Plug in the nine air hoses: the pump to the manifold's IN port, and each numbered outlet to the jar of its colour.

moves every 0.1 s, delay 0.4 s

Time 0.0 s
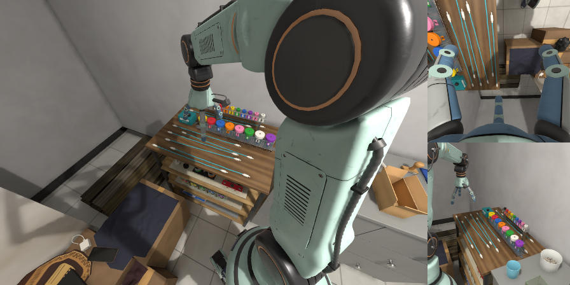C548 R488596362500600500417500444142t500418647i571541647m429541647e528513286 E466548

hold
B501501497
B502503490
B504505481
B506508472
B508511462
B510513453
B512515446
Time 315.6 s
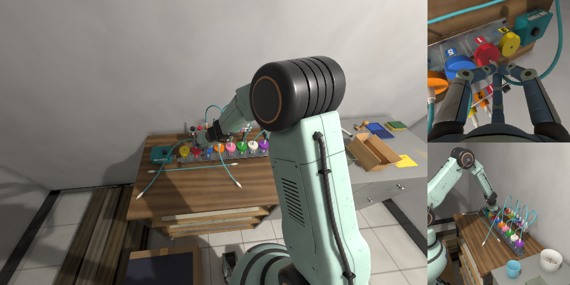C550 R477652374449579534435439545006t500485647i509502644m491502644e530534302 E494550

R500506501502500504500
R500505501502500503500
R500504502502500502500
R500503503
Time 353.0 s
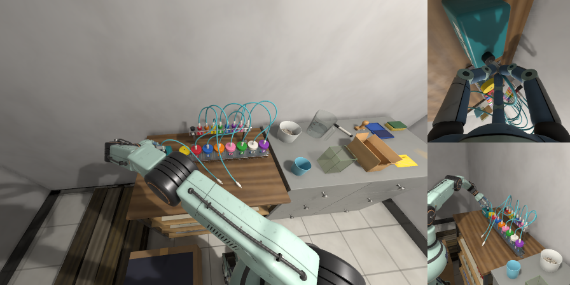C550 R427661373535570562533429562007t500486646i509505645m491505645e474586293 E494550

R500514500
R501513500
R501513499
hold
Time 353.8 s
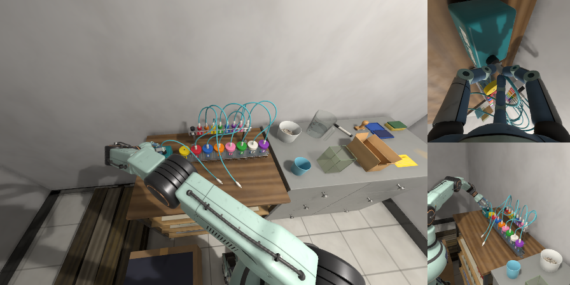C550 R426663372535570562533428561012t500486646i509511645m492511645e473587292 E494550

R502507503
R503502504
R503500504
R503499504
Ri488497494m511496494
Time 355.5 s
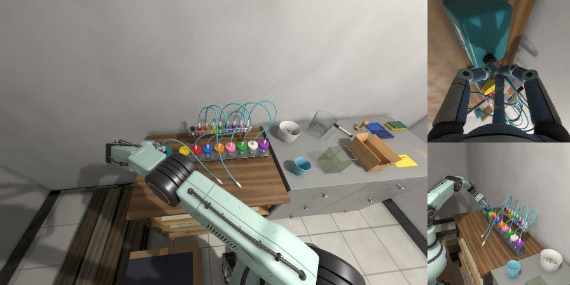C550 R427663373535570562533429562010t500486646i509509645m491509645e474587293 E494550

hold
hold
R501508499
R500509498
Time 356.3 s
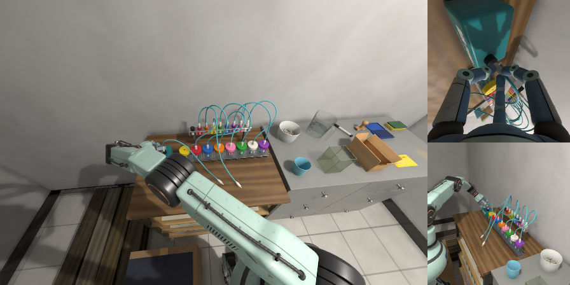C550 R426663373535570562533429562011t500486646i509510646m491510645e474587292 E494550

R502513499
R504513501
R503513503
R502512504
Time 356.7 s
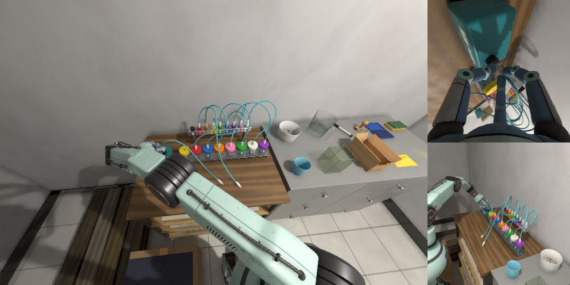C550 R426663372535570562533428561014t500486646i509513646m491512646e473587292 E494550

R500512503
R499512502
hold
R501509501
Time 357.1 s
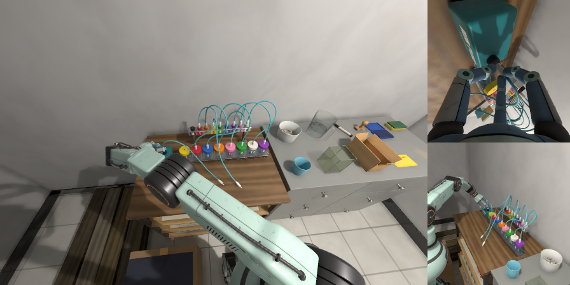C550 R426663373535570563533428561014t500486646i508513646m490512646e473587293 E494550

R502505500
R502500501
R502497501
R501496500i488495494m511495494
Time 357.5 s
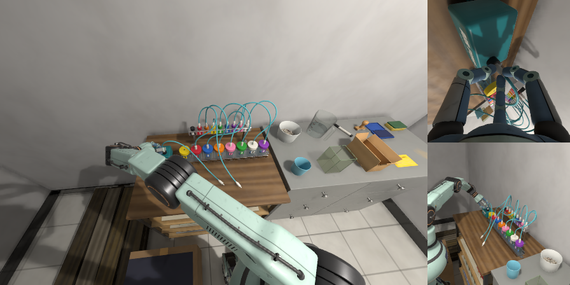C550 R426664373535570562533429562012t500486646i508511646m490510646e473588292 E494550

R500497499i488498495
R500498499m513497494
Ri489499495m514496494
Rm514495493
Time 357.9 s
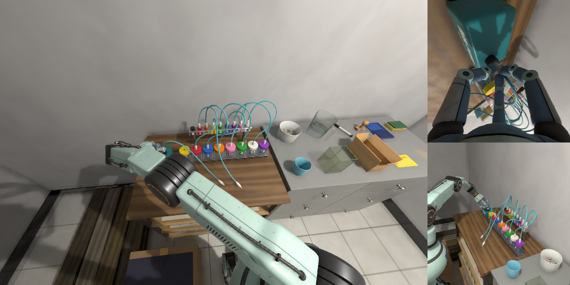C550 R427663372535571562533429562008t500486646i509506645m491505645e474586292 E494550

Rt500495500i508504501m498502500
Rt500492500i511507501m487508501
Ri512508501m486510501
Ri506504500m490507501
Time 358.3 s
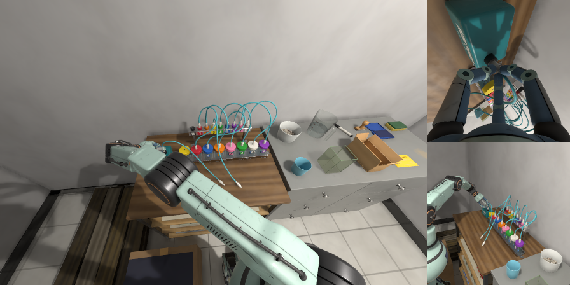C550 R427662373535571561533429563007t500486646i510505646m492504646e474585292 E494550

Ri500501500m498501500
Ri498499500
R500500499m502498500
R497496494
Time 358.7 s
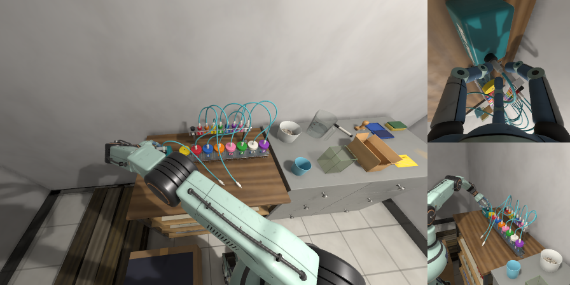C550 R427662372535571561533429562030t500479646i521512647m480512647e474585292 E494550

R494491489
R491485482499500500500
R490480477497499499500
R498477475491495497500
R510478475485492495500
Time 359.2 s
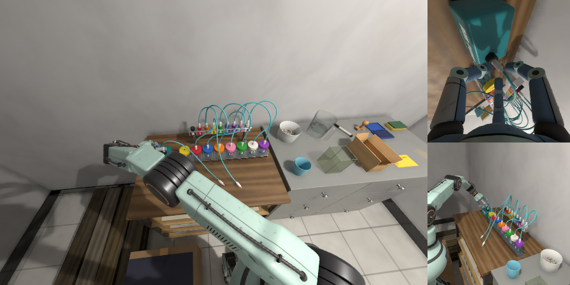C550 R426660370535571561533429563027t500479646i519511647m481511647e474584291 E494550

R526483479479489494500
R539490482474487493500
R549496484472485493500
R554501484471485494500
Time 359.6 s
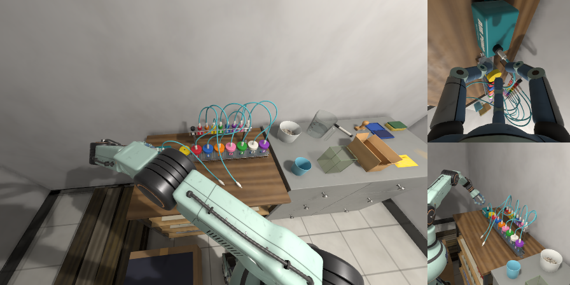C550 R425651359534577555526437573027t500478646i519511647m481511647e476571287 E494550

R555505484471484494500
R554509485471483493500
R554512486471482493500
R553514487472481493500
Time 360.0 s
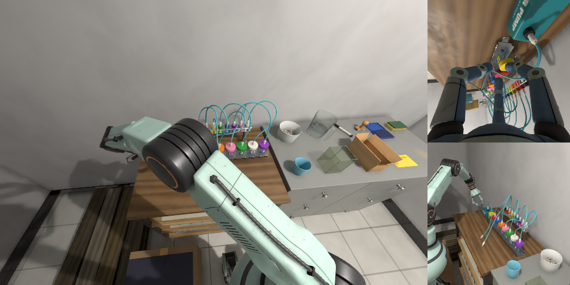C550 R445649351533590529502469595027t500478646i519511647m481510647e489552290 E494550

R552517489473481494500
R551520492473481494500
R548521499473482496500
R544521505472485498500
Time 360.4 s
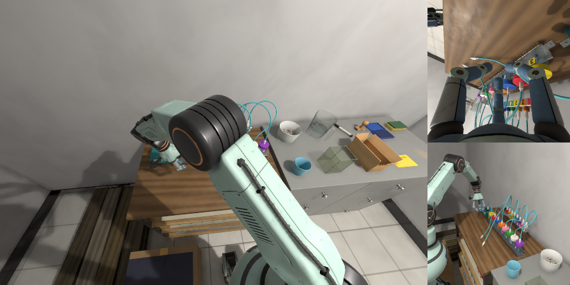C550 R468653344539592500473511596027t500478646i519511647m481510647e499547296 E494550

R538522510474490501500
R530523512477494503500
R520522509483497503500
R512520504490498502500
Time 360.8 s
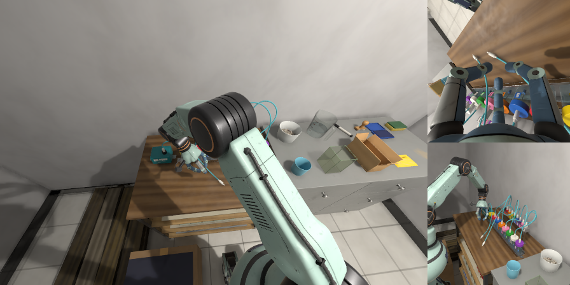C550 R490662342547585475451549573027t500478646i519511647m481510647e504554306 E494550

R506511501496499501500
hold
hold
hold
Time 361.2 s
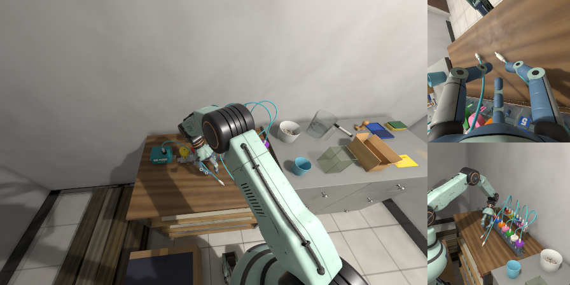C550 R500672345546577455445564554027t500478646i519511647m481510647e508567316 E494550

R503507496499497498500t500503499i496497498m504498498
R507515491497495496500t500513494i483490491m517491491
R510521488496494495500t500505498i493496497m507496497
R510524489497494495500t500513494i484491491m516491491
R508522491498496497500t500499502i501501502m499501502
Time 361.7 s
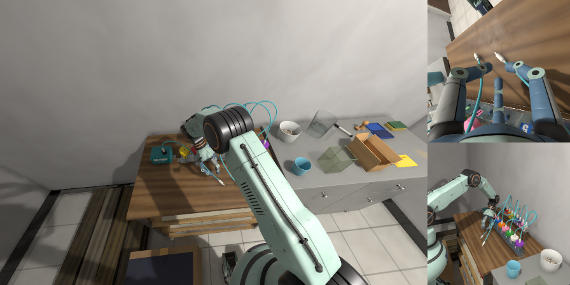C550 R501673345547576456445565552026t500479646i518510646m482510646e507569317 E494550

R505517494t500493504i510506505m490506505
R503512497500499500500m490506506
R502508499
hold
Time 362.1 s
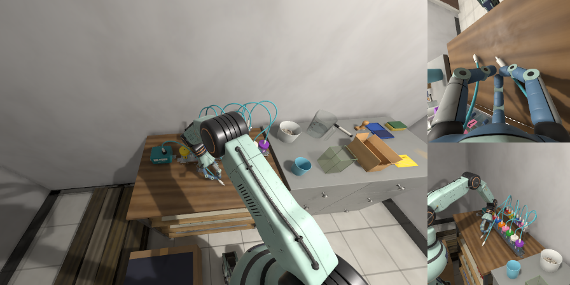C550 R505682340555571456445570545000t500490642i506503641m494503640e505575318 E494550

Ri503503502m497503501
Ri503504503m496504502
Ri504505503m496505502
Rt500505500i490496499m510496499
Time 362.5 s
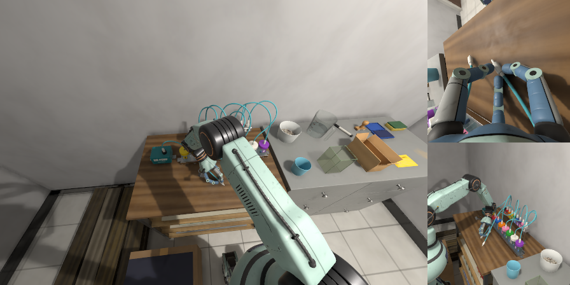C550 R506686339556571457445571544018t500481646i514506645m486506645e504577318 E494550

Ri477489484m520490488
Ri478490485m519491489
Ri483493487m515496491
Rt500504499i483497489m514500493
Rt500506499i483497490
Rt500508498
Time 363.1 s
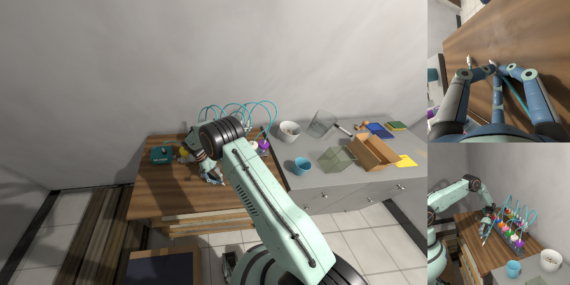C550 R506686339556571457445571544007t500484647i509501642m491501643e504577318 E494550

hold
hold
hold
hold
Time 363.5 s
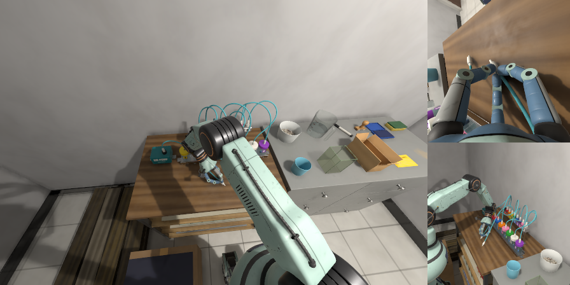C550 R506686339556571457445571544006t500486647i509502643m490502643e504577318 E494550

R498493501501500500500
R496485502503500500500
R491475502508500501500
R485468503514501502500
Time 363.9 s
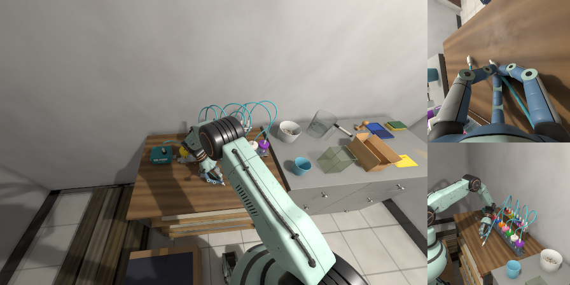C550 R506686339556571457445571544006t500487647i509502643m490502643e504577318 E494550

R478465506521502504500
R472464510526504505500
R468463515527508507500
R467461520526512509500
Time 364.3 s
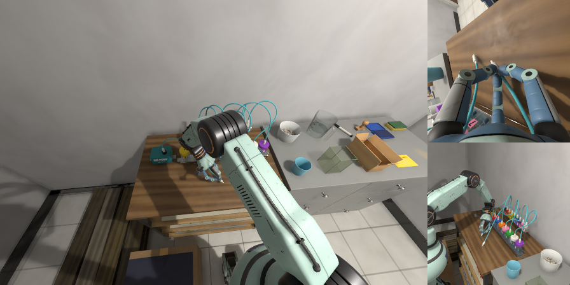C550 R502676341555576466444564553005t500488647i508503643m490503643e504566314 E494550

R469461524524515510500
R470462526523516511500
R472462528523517512500
R472462530523517513500
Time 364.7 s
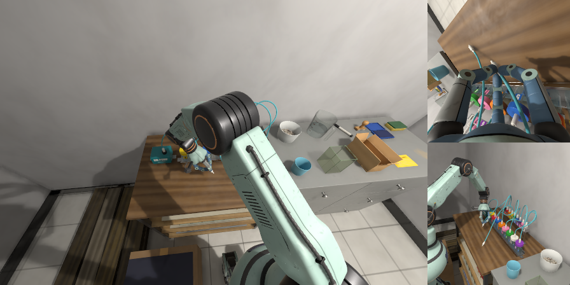C550 R488660348543590493447531579005t500488647i508503643m490503644e505547302 E494550

R472463531523516514500
R472464531523516514500
R473465532523515513500
R475467534522513513500
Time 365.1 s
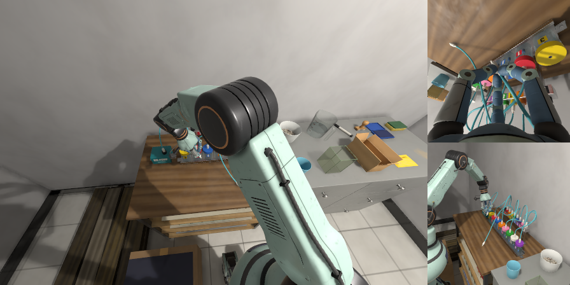C550 R475643361528595517468492594005t500488647i508503643m490503644e508539296 E494550

R480475535521511513500
R487484535519510512500
R496498532513507509500
R505511527508504505500
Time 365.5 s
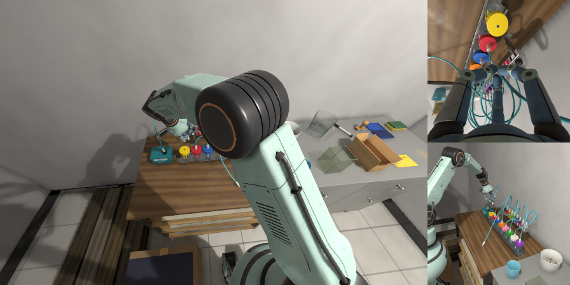C550 R462627376515589544495457590005t500488647i508503643m490503644e509536292 E494550

R511518523505502502500
R513521518
R513520515
R511518512
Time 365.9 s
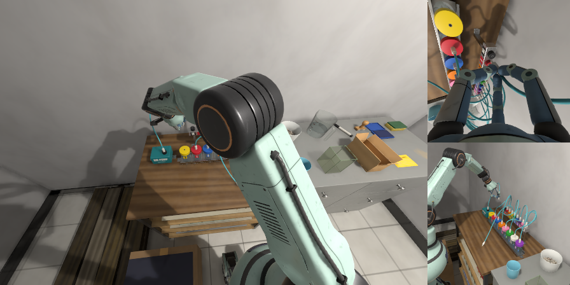C550 R460626392510579560512439578005t500488647i508503643m490503644e508539295 E494550

R508513509
R506509506
R503505503
hold
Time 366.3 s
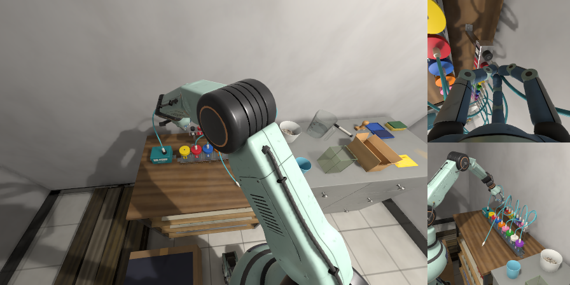C550 R465634398510579561513439578005t500488647i508503643m490503644e508543300 E494550

R500500500
hold
hold
R499500501
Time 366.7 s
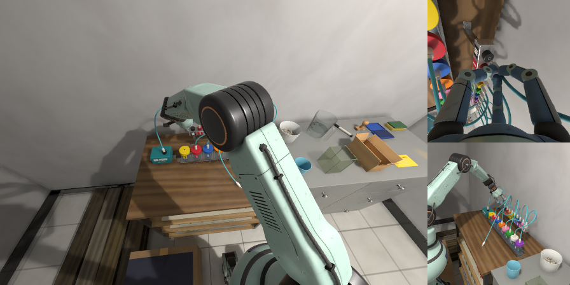C550 R466636399510579561512438578005t500488647i508503643m490503644e508544302 E494550

hold
R498501502
hold
R499501501
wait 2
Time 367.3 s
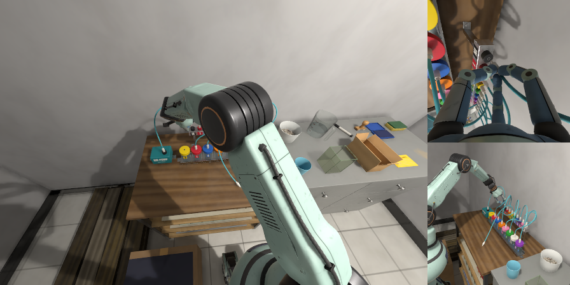C550 R466636400510579561512438578005t500488647i508503643m490503644e508545302 E494550

hold
R501502500
R502504500
R503505499
R503505499
R502504500
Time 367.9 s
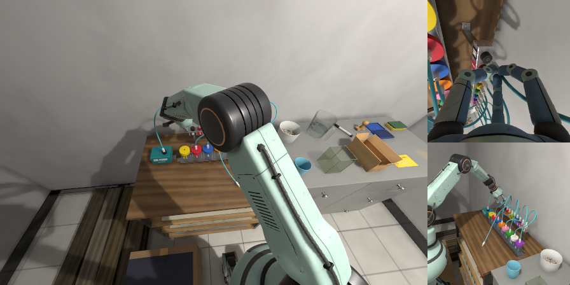C550 R466637400510579561512438578005t500488647i508503643m490503644e508545302 E494550

R502503502
R502502502
R502502502
R501502502
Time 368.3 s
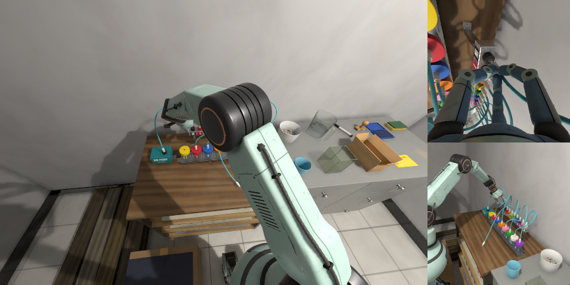C550 R467639400510579561512438578005t500488647i508503643m490503644e508546303 E494550

R501502501
R500502500
R500503500
R499505500
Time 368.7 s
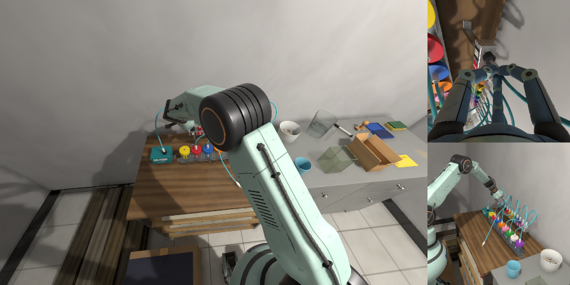C550 R468640401510579561512438578005t500488647i508503643m490503644e508546303 E494550

R499506500
R500505500
R500504500500500500500
hold
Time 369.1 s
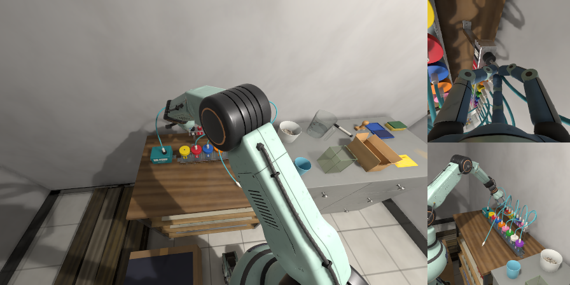C550 R468640401509579561513438578005t500488647i508503643m490503644e508547304 E494550

hold
hold
hold
R500507501
